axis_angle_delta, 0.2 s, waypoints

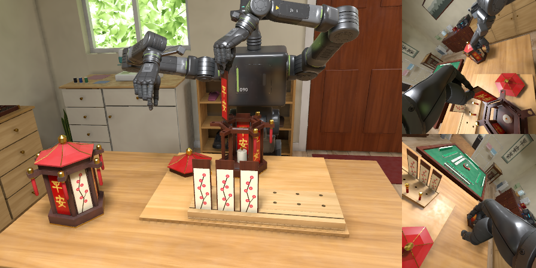R 509 -315 289, 6 0 -100, 100 1 6, 19, tips 15 23 124, 15 71 126, 7 43 74, -10 40 66, -22 39 60. L 449 -77 388, 6 -7 -100, -62 78 -9, 0, tips 15 -39 124, 16 -53 125, 7 -45 62, -10 -42 56, -22 -42 51. Base. Camera 1505 74 589, -91 -21 -37, -20 98 -6

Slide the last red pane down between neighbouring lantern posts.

right position: 0.1 0.0 0.0; gripper: 1.9; thumb: 0.0 0.0 0.0; index: -0.1 -0.1 0.0; middle: 0.0 0.0 0.0; ring: 0.0 0.0 0.0; little: 0.0 0.0 0.0
left position: 0.1 0.0 -0.8; rotation: -0.98 -0.20 0.00 0.4; thumb: 0.1 -1.2 -0.4; index: 0.2 1.1 -0.4; middle: 0.0 0.0 0.0; ring: 0.0 0.0 0.0; little: 0.1 0.1 0.0
base: 0.0 0.0 0.0
